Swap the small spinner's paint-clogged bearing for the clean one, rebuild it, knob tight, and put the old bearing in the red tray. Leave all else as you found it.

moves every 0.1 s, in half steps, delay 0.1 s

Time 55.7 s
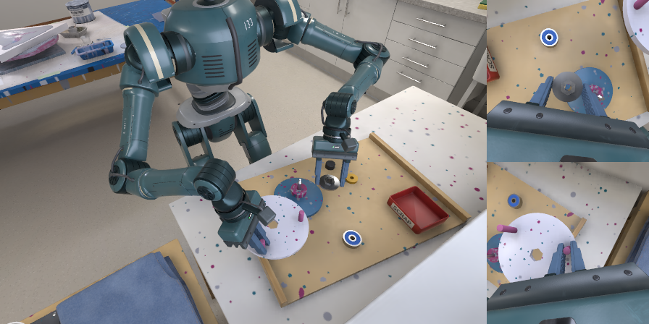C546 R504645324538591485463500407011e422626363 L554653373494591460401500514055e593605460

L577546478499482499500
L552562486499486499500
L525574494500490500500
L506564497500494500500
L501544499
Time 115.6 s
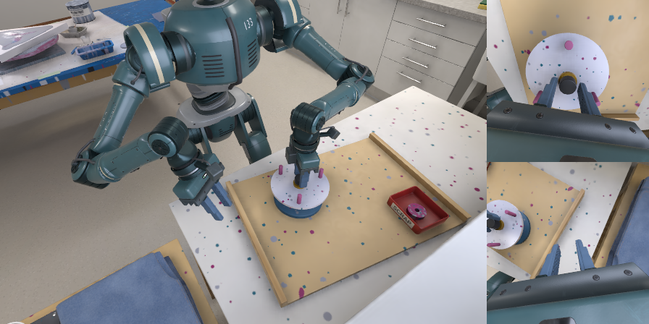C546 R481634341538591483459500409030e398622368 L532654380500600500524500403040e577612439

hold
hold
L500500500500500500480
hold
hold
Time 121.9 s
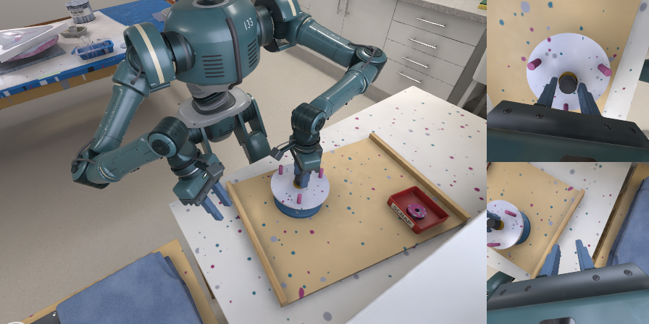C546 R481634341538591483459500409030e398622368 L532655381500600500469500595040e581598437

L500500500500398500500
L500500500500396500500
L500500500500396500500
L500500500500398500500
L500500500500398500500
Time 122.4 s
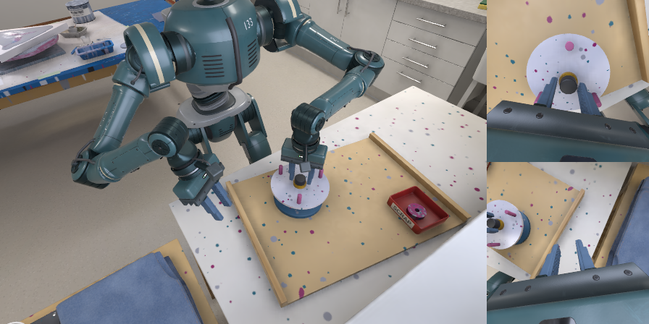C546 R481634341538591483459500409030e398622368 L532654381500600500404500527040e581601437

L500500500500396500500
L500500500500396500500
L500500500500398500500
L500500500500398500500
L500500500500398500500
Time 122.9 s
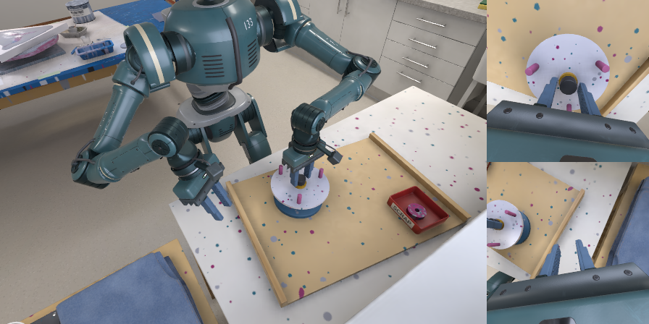C546 R481634341538591483459500409030e398622368 L532654380500600500418500442040e579606438

L500502500500396500500
L500500500500396500500
L497500500500398500500
L499500499500398500500
L500500500500424500500
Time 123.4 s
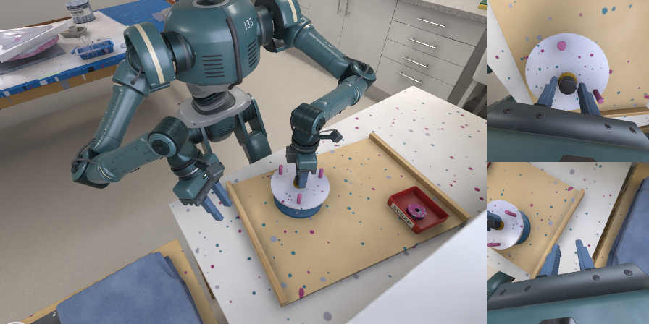C546 R481634341538591483459500409030e398622368 L532654380500600500512500401040e578610439

L501500501500466500500
hold
hold
L500500500500502500480
hold
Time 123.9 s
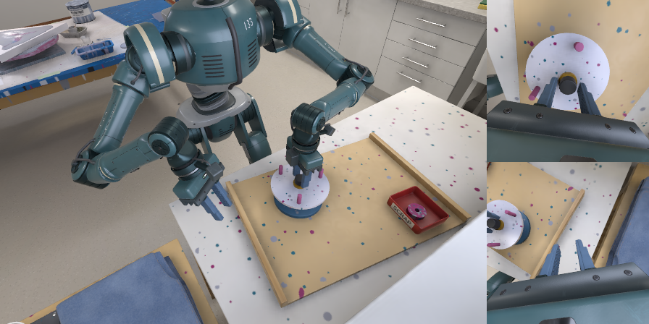C546 R481634341538591483459500409030e398622368 L532654381500600500536500407040e577612439

L500500500500500500500
hold
hold
hold
hold
hold
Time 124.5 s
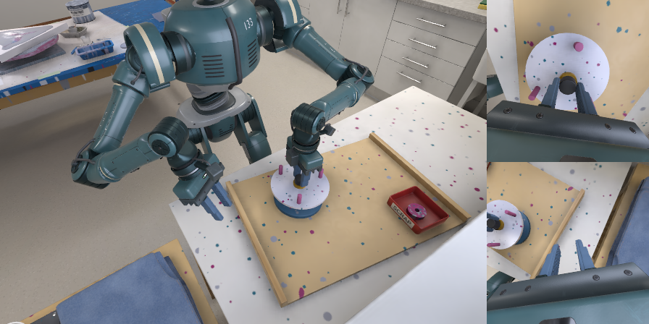C546 R481634341538591483459500409030e398622368 L532654381500600500536500407031e577612439

hold
L500500500500528500500
L500500500500570500500
L500500500500596500500
L500500500500602500500
L500500500500604500500
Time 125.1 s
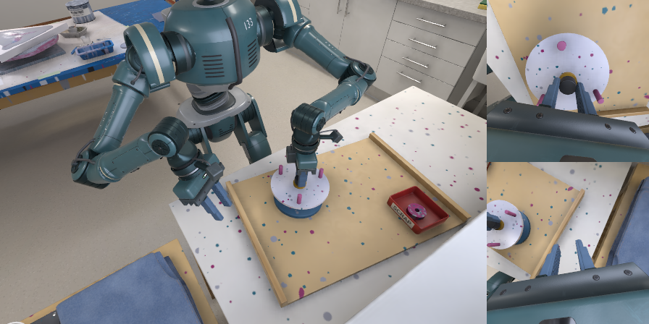C546 R481634341538591483459500409030e398622368 L532654380500600500492500400031e578610439

L500500500499604499500
L500500500499604499500
L501500501500604500500
L501500501500604500500
L501500501500604500500
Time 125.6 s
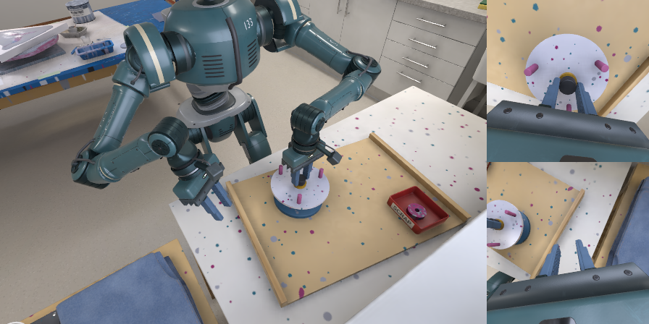C546 R481634341538591483459500409030e398622368 L532654380500600500412500452031e580605438

L501500501500604500500
L501502501500604500500
L501502501500604500500
L501502501500604500500
L503502503500604500500
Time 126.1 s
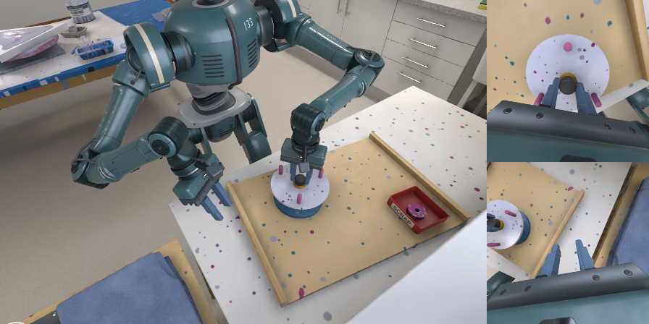C546 R481634341538591483459500409030e398622368 L532655380500600500412500547031e581601437

L503502503500604500500
L504502501501604499500
L504502501500602497500
L503502500499602499500
L503502500500604500500
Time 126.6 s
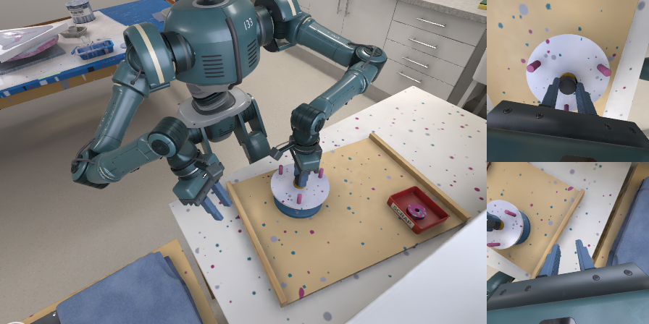C546 R481634341538591483459500409030e398622368 L532655380500600500490500600031e581597437

L503502500500592500500
L503502500499570499500
L503502500499556499500
L503502500500554500500
L503502500500554500500
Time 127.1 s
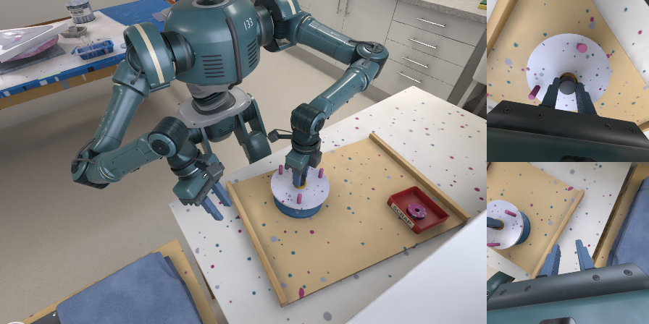C546 R481634341538591483459500409030e398622368 L532655381500600500563500578031e582595436

L503502500499554499500
L503502500499554499500
L503500500500554500500
L501500501500542500500
L501500501500520500500
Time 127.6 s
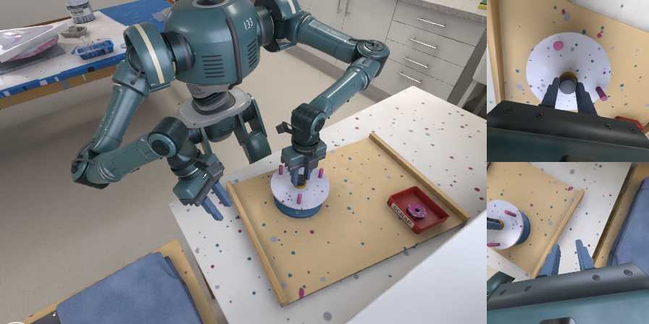C546 R481634341538591483459500409030e398622368 L532655380500600500592500538031e582593436

hold
L501500501501502499500
hold
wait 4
L501500501500518500500
L501500501500534500500
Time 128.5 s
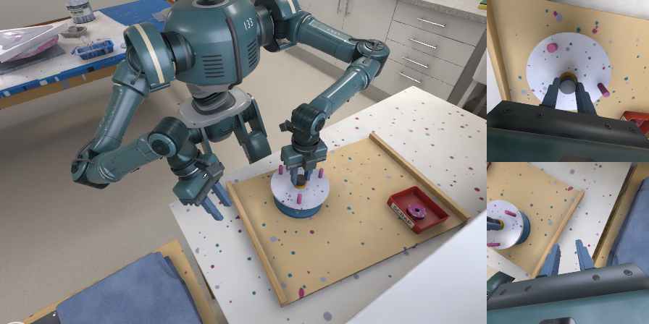C546 R481634341538591483459500409030e398622368 L532655380500600500595500530031e582593436

L501500501501538499500
L501500501501540499500
L503500503501542499500
L501500501500540500500
L501500501499526499500
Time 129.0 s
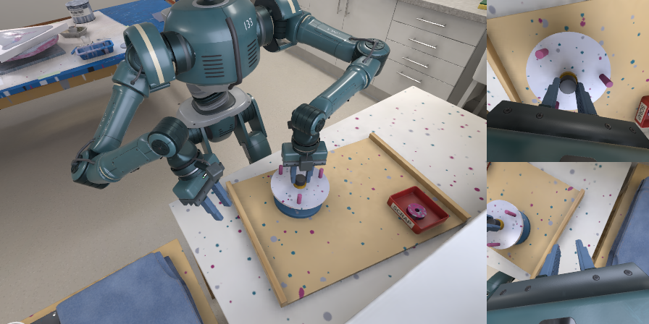C546 R481634341538591483459500409030e398622368 L532655380500600500600500498031e582592436

hold
hold
hold
hold
L501500501501502499511
hold
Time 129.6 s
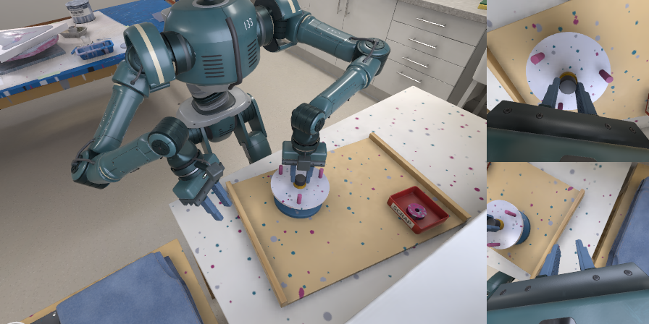C546 R481634341538591483459500409030e398622368 L532655380500600500599500488031e582592436

L501500501500502500500
L500500500
L499490499500496500500
L499470499500488500500
L501450501499480501500
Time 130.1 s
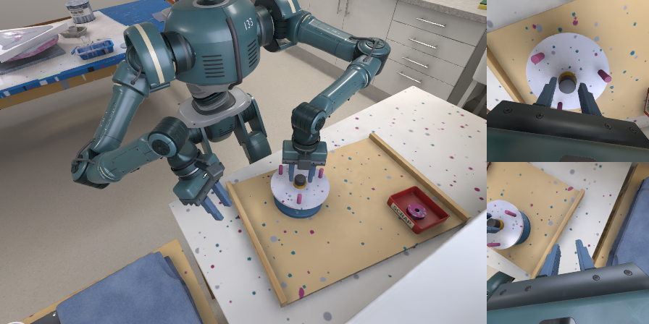C546 R481634341538591483459500409030e398622368 L532654381500600500599500488042e582592436

L503438508497472503500
L503444511493468504500
L502460513487470507500
L502470513485472510500
L504474513483472512500
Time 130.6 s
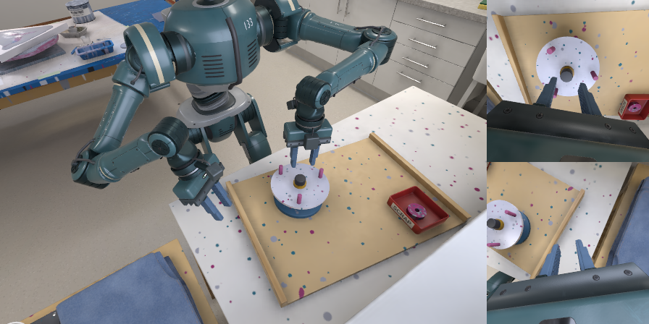C546 R481634341538591483459500409030e398622368 L533639383496600492599505516042e586586440

L504476515483472512500
L504476515482472510500
L506476517482474510500
L506476517483474512500
L504478515485476510500
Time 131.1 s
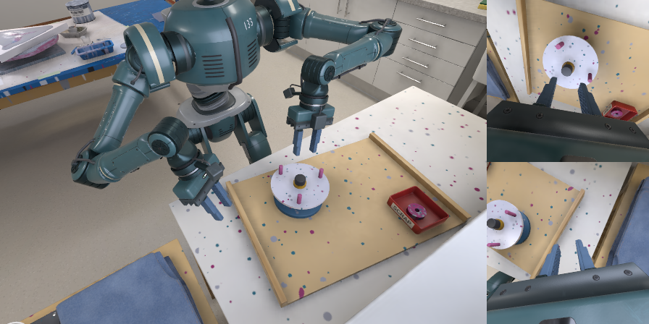C546 R481634341538591483459500409030e398622368 L534632387491596473590520539042e593586452

L504482513486480509500
L503490508492486506500
hold
hold
hold
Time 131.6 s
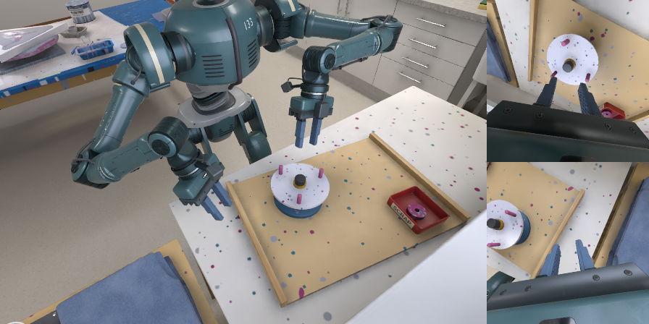C546 R481634341538591483459500409030e398622368 L535629390490593464583528549042e597586459

L500500500
hold
hold
hold
hold
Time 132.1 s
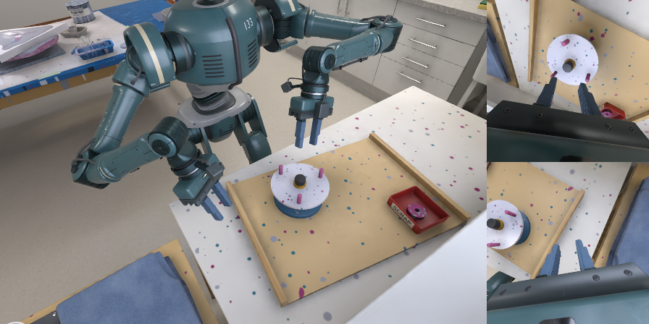C546 R481634341538591483459500409030e398622368 L535629390490593464583528549042e597586459

hold
hold
hold
hold
hold
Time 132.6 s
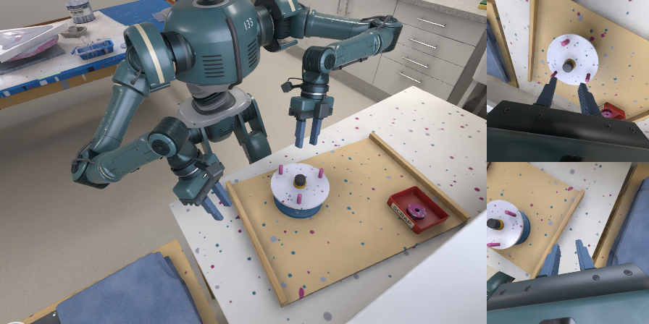C546 R481634341538591483459500409030e398622368 L535629390490593464583528549042e597586459

done
